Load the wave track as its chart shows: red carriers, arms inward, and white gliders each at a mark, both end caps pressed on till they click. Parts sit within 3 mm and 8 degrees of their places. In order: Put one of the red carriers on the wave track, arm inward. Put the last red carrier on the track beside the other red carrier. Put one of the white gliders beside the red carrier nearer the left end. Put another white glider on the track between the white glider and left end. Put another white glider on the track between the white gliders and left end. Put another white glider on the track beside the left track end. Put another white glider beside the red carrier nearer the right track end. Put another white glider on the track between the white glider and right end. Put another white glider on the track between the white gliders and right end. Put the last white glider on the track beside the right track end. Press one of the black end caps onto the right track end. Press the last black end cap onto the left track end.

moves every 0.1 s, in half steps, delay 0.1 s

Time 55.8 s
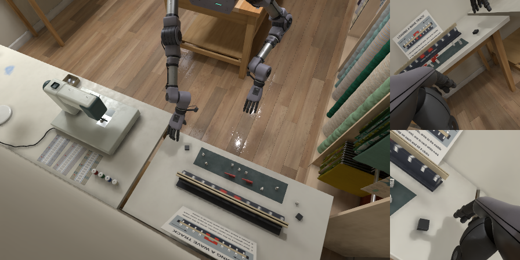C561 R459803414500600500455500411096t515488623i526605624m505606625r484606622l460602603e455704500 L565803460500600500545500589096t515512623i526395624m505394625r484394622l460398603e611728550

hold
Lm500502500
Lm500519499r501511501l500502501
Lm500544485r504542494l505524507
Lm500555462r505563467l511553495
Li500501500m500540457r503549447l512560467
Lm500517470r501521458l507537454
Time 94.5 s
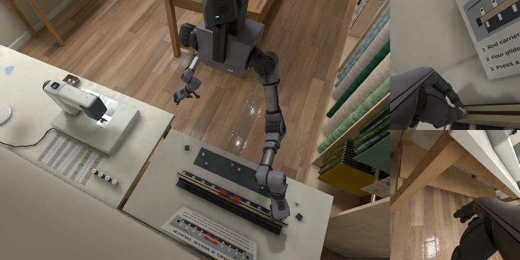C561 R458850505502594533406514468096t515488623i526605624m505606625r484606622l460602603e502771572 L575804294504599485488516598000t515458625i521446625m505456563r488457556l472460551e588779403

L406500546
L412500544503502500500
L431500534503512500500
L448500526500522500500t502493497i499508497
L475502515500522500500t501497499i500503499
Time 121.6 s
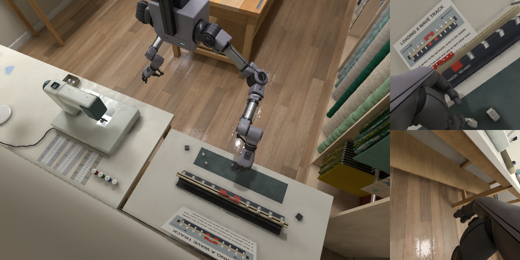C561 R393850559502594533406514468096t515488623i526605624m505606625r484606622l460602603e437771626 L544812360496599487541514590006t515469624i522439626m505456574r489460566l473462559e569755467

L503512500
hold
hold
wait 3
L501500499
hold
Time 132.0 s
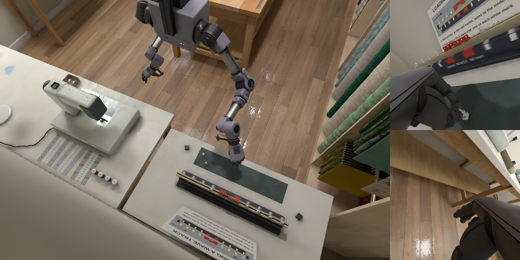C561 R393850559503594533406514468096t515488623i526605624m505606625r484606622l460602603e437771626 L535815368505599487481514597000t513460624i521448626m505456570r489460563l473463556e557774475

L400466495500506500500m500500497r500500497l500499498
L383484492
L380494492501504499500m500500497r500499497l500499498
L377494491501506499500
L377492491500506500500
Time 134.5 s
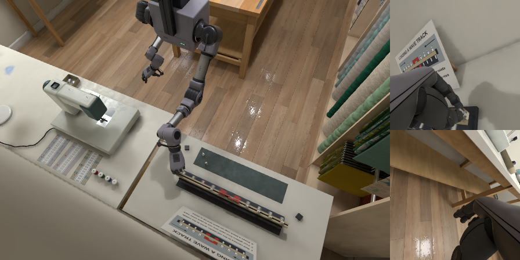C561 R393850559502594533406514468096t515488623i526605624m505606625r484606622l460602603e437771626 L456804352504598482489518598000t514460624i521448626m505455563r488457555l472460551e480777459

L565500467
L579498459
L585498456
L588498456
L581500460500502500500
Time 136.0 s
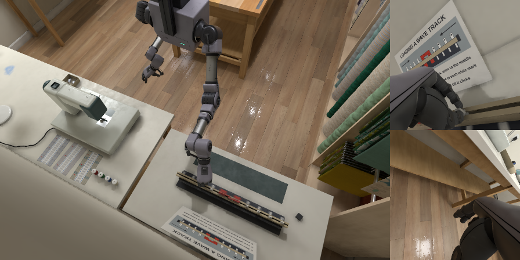C561 R393850559502594533406514468096t515488623i526605624m505606625r484606622l460602603e437771626 L489804335501598482504518598000t514463624i521445626m505455563r488457555l472460551e505772447

Lt501503500m500502507r500501506l500501505
Lm500500506r500501506l500501505
Lm500500505r500501505l500501504
Lr500501504l500501503
L500496500
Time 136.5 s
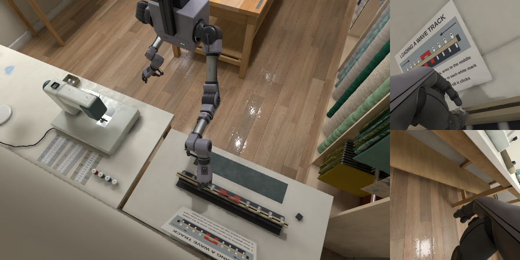C561 R393850559502594533406514468096t515488623i526605624m505606625r484606622l460602603e437771626 L489804335501598482504518598005t515468624i522439626m505457572r489459564l473462558e505772447

L501478501
L501462507501498499500
L507476531503480500500
L512502560503460500500
L514522583503448500500
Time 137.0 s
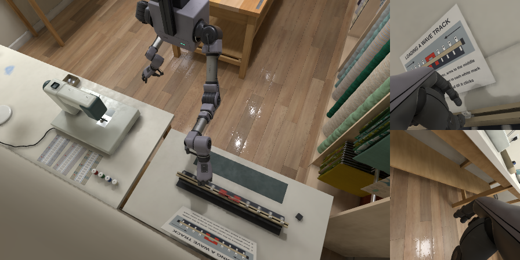C561 R393850558502594533406514468096t515488623i526605624m505606625r484606622l460602603e437771626 L490798338502598482498518598005t515468624i522439626m505457574r489460566l473462559e505773448

L515530587503444500500
L518532587504442502500
L517532583504444502500
L514534574503446500500
L512538563504450499500
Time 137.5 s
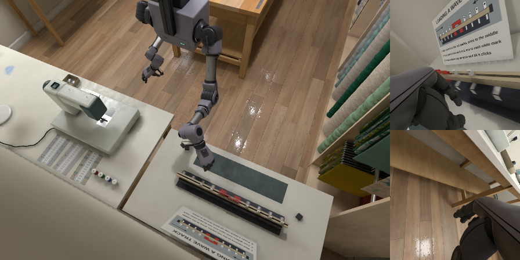C561 R393850559502594533406514468096t515488623i526605624m505606625r484606622l460602603e437771625 L494805361508599487451515586005t515468624i522439626m505457574r489460566l473462559e503785462

L510544546504456499500
L506544527503466500500
L501528513501482499500
hold
L500500500
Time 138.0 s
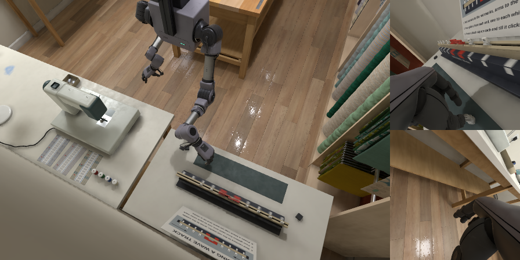C561 R393850559502594533406514468096t515488623i526605624m505606625r484606622l460602603e437771625 L497815371512599492425514565005t515468624i522439626m505457574r489460566l473462559e498788467

hold
L500502500
L500512500501498501500
L500522500i500503500
L500524500t500496501i500506500
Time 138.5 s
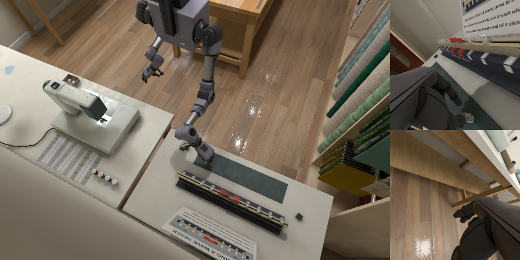C561 R393850559502594533406514468096t515488623i526605624m505606625r484606622l460602603e437771626 L497817371511599493424513564005t515468624i522439626m505457574r489460566l473462559e498787467

L500520500
L500514500t500495500i500506500
Lt500494500i500506500
Lt500494499i500506499
Lt500498499i500503499
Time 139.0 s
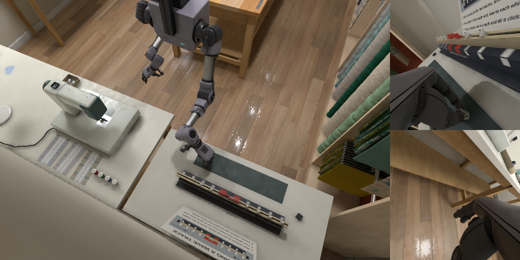C561 R393850559502594533406514468096t515488623i526605624m505606625r484606622l460602603e437771626 L497821371511599493424513564000t515462625i521447626m505457574r489460566l473462559e498788468

Lt501495498i500507498
L500494500t501491497i499511496m500500497r500500497l500500498
L500472500500506500500t501489496i499512495
L494446500500516500500t502488496m500500497r500500497l500500497
L466438493500534500500i499510496m500500497r500500497
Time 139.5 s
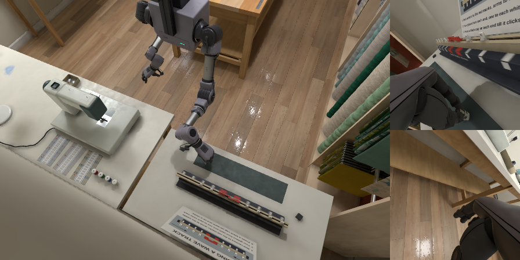C561 R393850559502594533406514468096t515488623i526605624m505606625r484606622l460602603e437771626 L496817371511599493426513566000t514461624i521449626m505457571r489460563l473462557e498788468

L430442483500550500500m500500497l500500498
L397462478500554500500m500500497r500500497l500500498
L383478475500554500500
L378486474499554501500t503490497m500500497r500499497l500499498
L378488472499552501500
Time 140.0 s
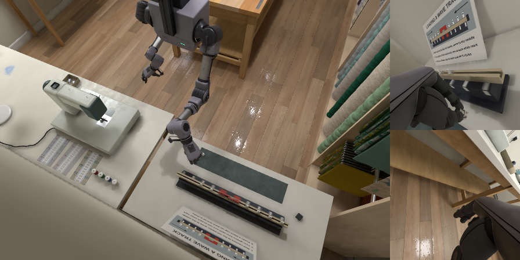C561 R393850559502594533406513468096t515488623i526605624m505606625r484606622l460602603e437771625 L473805366508599489463513592000t514461624i521449626m505457567r489460559l473462554e490786467

L391490462500544503500m500500497r500499498l500499498
L411492452500534503500
L454496453499518501500m500499498r500499498l500499498
L493500463499506501500
L508502479
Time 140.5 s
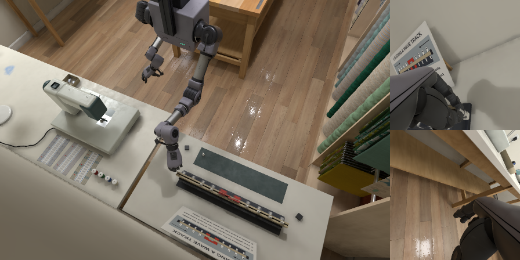C561 R393850558502594533406513468096t515488623i526605624m505606625r484606622l460602603e437771626 L452803355503599487492513599000t514461624i521449626m505456563r488458556l472461551e478777460

hold
L501500499
hold
hold
hold
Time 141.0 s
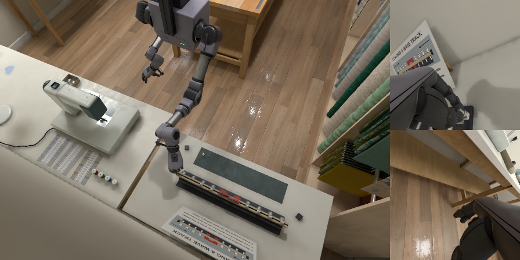C561 R393850559502594533406514468096t515488623i526605624m505606625r484606622l460602603e437771626 L453803353503599487492513599000t514461624i521449626m505456563r488458555l472460551e478776458

L501502499497498500500
L506502497496494498500
L510502496496496498500
L513500493
L519500491
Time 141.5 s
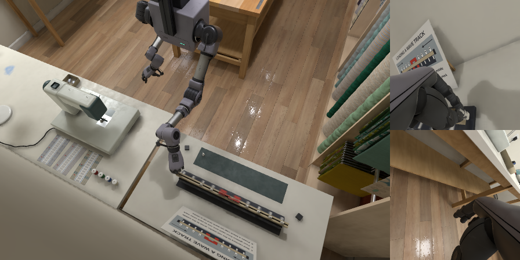C561 R393850559502594533406514468096t515488623i526605624m505606625r484606622l460602603e437771626 L454804352504599484490516598000t514461624i521449626m505456563r488458555l472460551e479776458

L526500487t504489497i499511496m500499500r500499500l500499500
L539500480
L555500474
L565500467
L569500466500502500500
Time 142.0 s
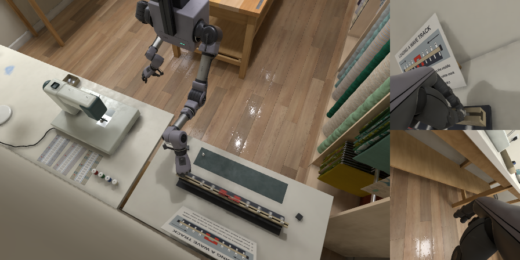C561 R393850559503594533406514468096t515488623i526605624m505606625r484606622l460602603e437771626 L465804347504599484490516598000t515462625i521449626m505455563r488457555l472459551e485776455

L559500470500510500500
L543500479500520500500t502492497i499508497
L523500489500522500500t501497499i500503499
L509500497500516500500t500501500i500499500
L500500500500508500500
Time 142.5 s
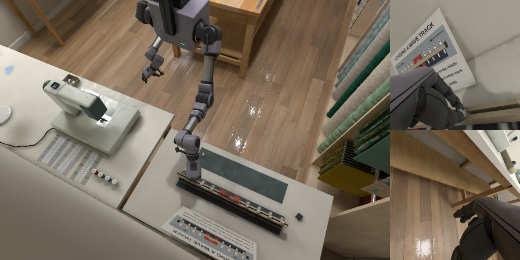C561 R393850559503594533406514468096t515488623i526605624m505606625r484606622l460602603e437771626 L476804342502599484503516599000t515462625i521448626m505455563r488457555l472459551e496775451

Lt500501500
Lt500501500i500499500
Lt500503500i500497500
Lt501506500i501491500m500501503r500501503l500501502
Lt501506500m500501506r500503506l501502505
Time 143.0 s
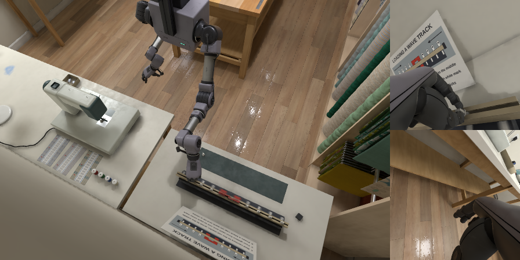C561 R393850559502594533406514468096t515488623i526605624m505606625r484606622l460602603e437771626 L476804342502599484505516599000t514465625i521445626m505455563r488457556l472459551e497775451

Lt500503500m500500506r500503506l501503506
Li500499500m500500506r500502506l500502505
Lt500499500m500501505r500500505l500501504
Lm500501504
L500496500r500500502
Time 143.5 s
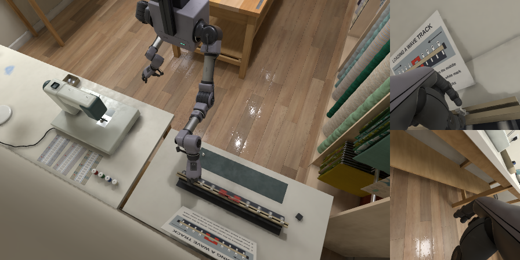C561 R393850559502594533406514468096t515488623i526605624m505606625r484606622l460602603e437771626 L476804342502599484505516599006t515469625i522439626m505456573r489460565l473463559e497775451

L501478501
L504462507500502500500
L517476539500508500500
L531504575500512500500
L542526598503514500500
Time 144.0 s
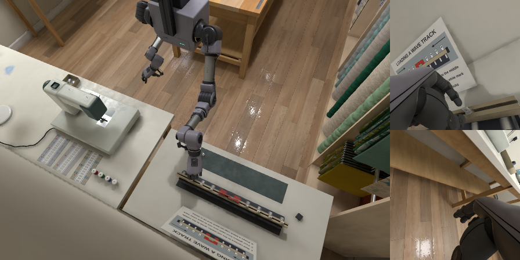C561 R393850558502594533406513468096t515488623i526605624m505606625r484606622l460602603e437771626 L478799347501599484509516598006t515468625i522439626m505457574r489460566l473463559e500777452

L540530599503514500500
L542530601503514500500
L542532598503514500500
L539536592503514500500
L537542586504514502500
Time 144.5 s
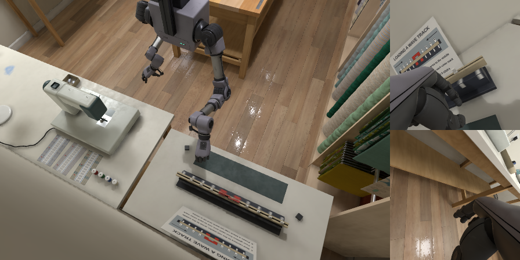C561 R393850559503594533406514468096t515488623i526605624m505606625r484606622l460602603e437771626 L489806374500599485521515597006t515468625i522439626m505457574r489460566l473463559e523789472

L525544559504512502500
L513544532503508500500
L504526510
hold
hold
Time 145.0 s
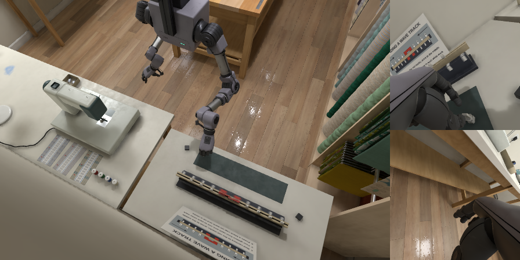C561 R393850559502594533406514468096t515488623i526605624m505606625r484606622l460602603e437771626 L493816385499599486528514595006t515468625i522439626m505457574r489460566l473463559e537790485

hold
L499510501
L499522501t500497500i500503500
L499526501t500494500i499506500
L500522500t500494500i499507500
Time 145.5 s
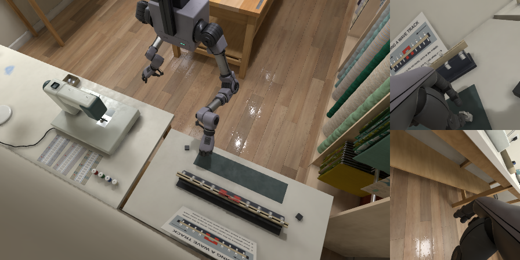C561 R393850559502594533406514468096t515488623i526605624m505606625r484606622l460602603e437771626 L493818385498599487528513595003t515467625i522441626m505457574r489460566l473463559e537791486

Lt500494499i499507499
L500504500t500494499i499506499
Lt500498499i500503499
Lt501495499i500506498r500500499
Lt501491497i499510496m500500497r500500497l500500498
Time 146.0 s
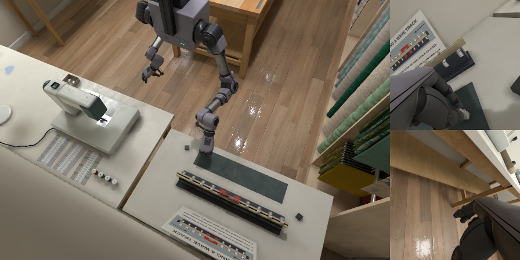C561 R393850559502594533406514468096t515488623i526605624m505606625r484606622l460602603e437771626 L493820385498599486528513595000t515462624i521447626m505457574r489460566l473463559e536791486

L500498500t501490496i499511495
L500478500t502489497m500500497r500500497l500500497
L497456497500496500500i499510496m500500497r500500497
L479440487500488500500t503490497m500500497l500500498
L457438474500480500500m500500497r500500497l500500498
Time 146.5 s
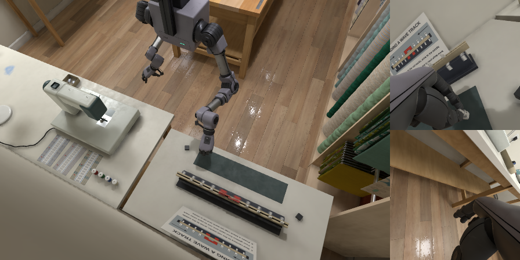C561 R393850559503594533406514468096t515488623i526605624m505606625r484606622l460602603e437771626 L493815384499599486526513596000t514460624i521448626m505456569r489460561l473463556e536791485

L428454461500478500500
L410478450500478500500i499511496m500500497r500499497l500499498
L403488446500480500500
L400490446500480500500m500500497r500499498l500499498
L399488444500478500500
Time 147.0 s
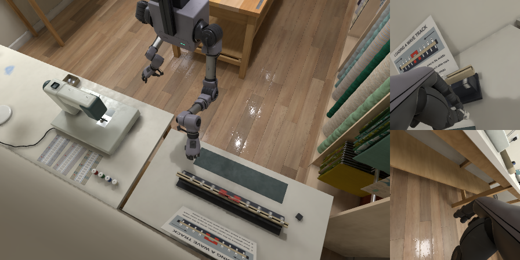C561 R393850559502594533406513468096t515488623i526605624m505606625r484606622l460602603e437771625 L472806372501599487506513599000t514461624i521448626m505456565r488459558l473462553e504792474

L401488444499480499500
L416490439499486499500m500499499r500499499l500499499
L438496440499492499500
L473498451
L500500467
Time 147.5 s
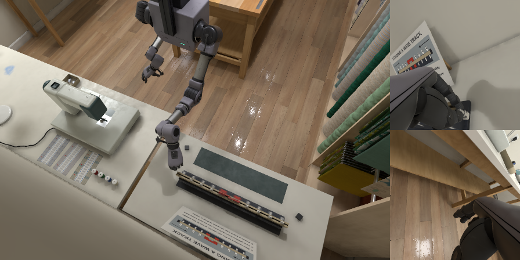C561 R393850559502594533406513468096t515488623i526605624m505606625r484606622l460602603e437771626 L451803357503599487493513599000t514461624i521448626m505455563r488458556l472461552e479779462

L508502485
hold
L500500500499498501500
hold
L501500499500500500500
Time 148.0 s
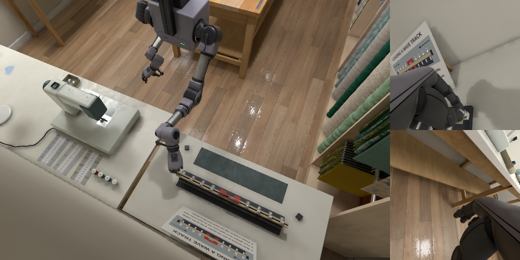C561 R393850559502594533406514468096t515488623i526605624m505606625r484606622l460602603e437771626 L452803354503599487492514599000t514461624i521448626m505455563r488458556l472461551e478776458

hold
L503500497500496500500
L506500495500492500500
L510500493t504490497r500499500l500499499
L516500491
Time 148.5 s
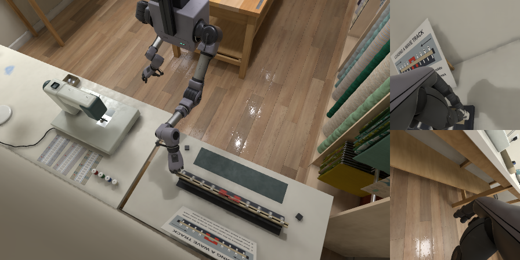C561 R393850559502594533406514468096t515488623i526605624m505606625r484606622l460602603e437771626 L453804353503599487489513599000t514461624i521448626m505455563r488458556l472461551e478775458

L523500489
L529500487501502499500
L533500483501512499500
L536500480500520500500t502492498i499508497
L524500488499520501500t501497499i500503499
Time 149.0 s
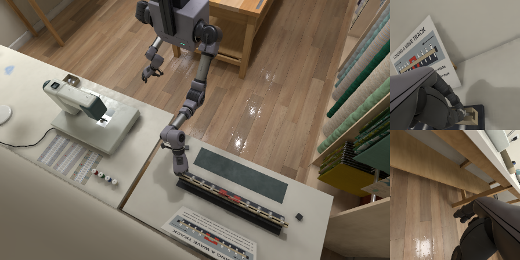C561 R393850559502594533406514468096t515488623i526605624m505606625r484606622l460602603e437771626 L460804349503599487495513599000t515461624i521448626m505455563r488457556l472460551e483775455

L510500496499516501500t500501500i500499500
L500502500500510500500
Lt500501500i500499500
hold
Lt500503500i500497500
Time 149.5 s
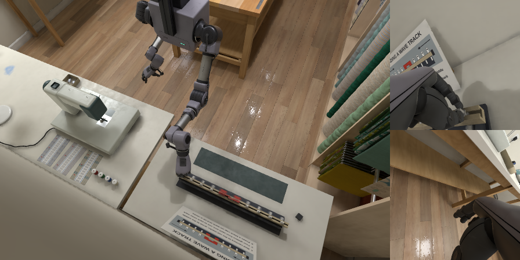C561 R393850559502594533406514468096t515488623i526605624m505606625r484606622l460602603e437771626 L463804348501599487505513599000t514463625i521446626m505455563r488457556l472460551e488776454

Lt501506500i501493500m500501503r500501503l500501502
Lm500501507r500501505l501502505
Lt500503500m500502507r500501505l501503506
Lm500500506r500501505l500502505
Lm500500504r500501504l500500504
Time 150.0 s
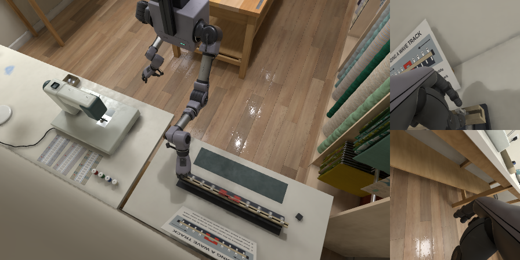C561 R393850559502594533406514468096t515488623i526605624m505606625r484606622l460602603e437771626 L463804348501599487505513599005t515468625i522439626m505457570r488458561l473463556e488776454

Lm500499503r500502504
L499496501
L498476504t500503500i500496500m500500501l500500501
L502460514500498503500t501507500i501493500m500500501
L511480547504494519500t500510500i501490500
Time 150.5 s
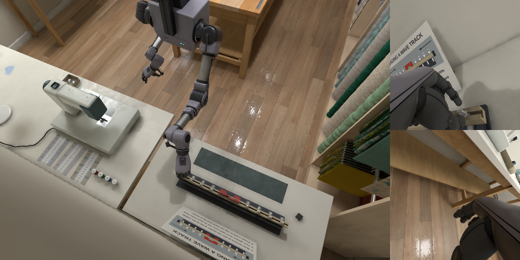C561 R393850559502594533406514468096t515488623i526605624m505606625r484606622l460602603e437771626 L462800349501599487505513599008t515470625i522437626m505457574r489460566l473462559e487776454

L522518586510490534500t500509500i501491500
L529540610513490543500
L527542611514490544500
L526542610514488544500
L524544608514488544500
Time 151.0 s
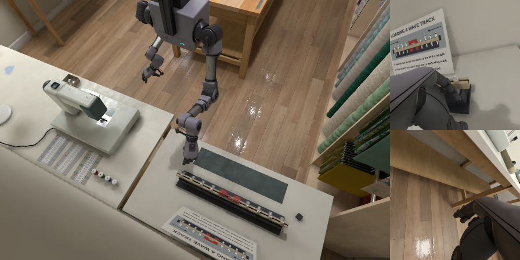C561 R393850559503594533406514468096t515488623i526605624m505606625r484606622l460602603e437771626 L467806373470595493492505600023t515480625i523427626m505456574r489460566l473462560e504790470

L523550607513490543500
L518554598511492539500
L507554570508494526500
L496548539
L494528514
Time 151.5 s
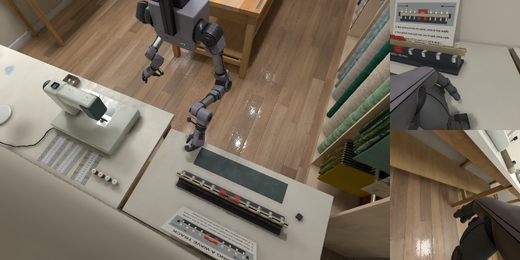C561 R393850559503594533406514468096t515488623i526605624m505606625r484606622l460602603e437771626 L469818397443582496485494599023t515480625i523427626m505456574r489460566l473462560e527796495

hold
hold
L500500500
L499502501
L499510501
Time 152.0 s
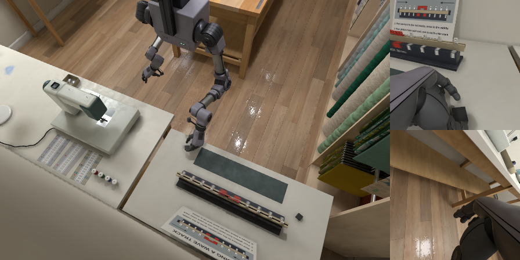C561 R393850559502594533406514468096t515488623i526605624m505606625r484606622l460602603e437771626 L469821398443582497485493599023t515480625i523427626m505456574r489460566l473462560e526797498

L500520500501500501500t500496500i499504500
L499522499t500492500i499507500
L500520500i499507500
L500512500t500494500i499507500
Lt500495500i499507500
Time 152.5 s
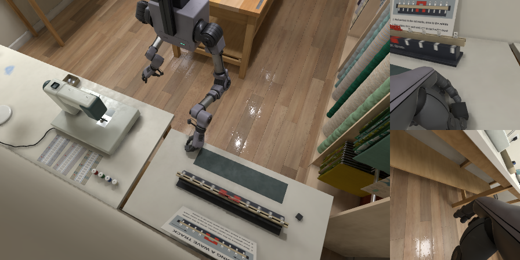C561 R393850559502594533406514468096t515488623i526605624m505606625r484606622l460602603e437771626 L469825398442582497485493599014t515473625i522433626m505456574r489460566l473462560e525797498

L500502500t500495499i499507498
Lt501487496i499514495m500500497r500499498l500500498
Lt502479492i498521491r500500497
L500498500t503477492m500500497r500500497l500500497
L494482497499502496500t503477493i498522492m500500497r500500497
L489464491498504489500m500500497r500500497l500500498
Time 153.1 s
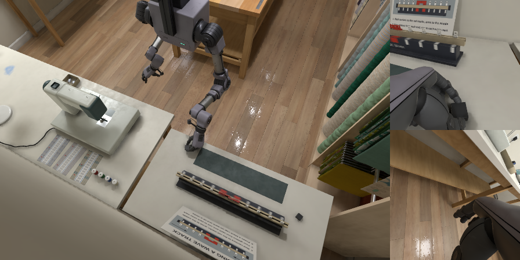C561 R393850559502594533406514468096t515488623i526605624m505606625r484606622l460602603e437771626 L468825398442582497485492599011t513472624i522436626m505456571r489460563l473462557e525797499

L478462474493506471500t506477493m500500497r500500497l500500498
L470474457489510453500
L462480448485514443500i498522491m500500497r500499497l500500498
L464482446484514441500
L465484448485514440500t506478493m500500497r500499498l500499498
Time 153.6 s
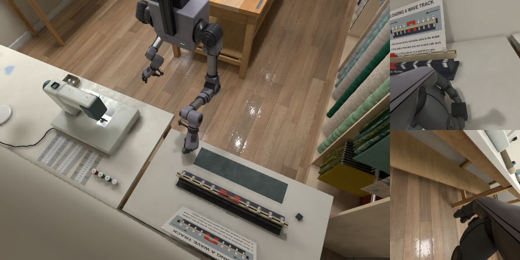C561 R393850559502594533406513468096t515488623i526605624m505606625r484606622l460602603e437771625 L464818390469595494492504600010t513471624i522436626m505456567r489460559l473462554e505797490

L465486448485512440500
L462486448485512440500m500499498r500499499l500499498
L462486448485514440500
L462486448484516441500
L465488448482514440500m500499499r500499499l500499499
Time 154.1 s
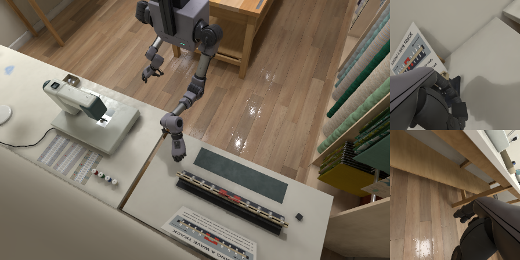C561 R393850559502594533406513468096t515488623i526605624m505606625r484606622l460602603e437771625 L457815375521596483509516598011t513472624i522436626m505455563r488458556l473461552e480789480

L465492448482514440500
L466492449485514443500
L471494451485514443500
L478494453486514450500
L497498462491510470500
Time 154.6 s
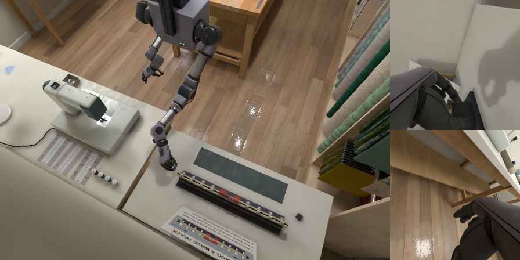C561 R393850559502594533406513468096t515488623i526605624m505606625r484606622l460602603e437771626 L450811360565568466531517593011t513472624i522436626m505454563r488457556l472460551e469778468

L511500471
L513502485
L504500496500500500500
L500500500
hold
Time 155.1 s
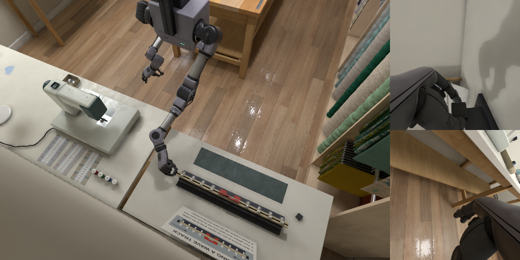C561 R393850559502594533406514468096t515488623i526605624m505606625r484606622l460602603e437771626 L451810354572557461537516591011t513472624i522436626m505454563r488457556l472460551e469773462

L501500499499500501500
L506500497494500505500
L507502496490498507500
L509502495493498504500
L510502493t507478493
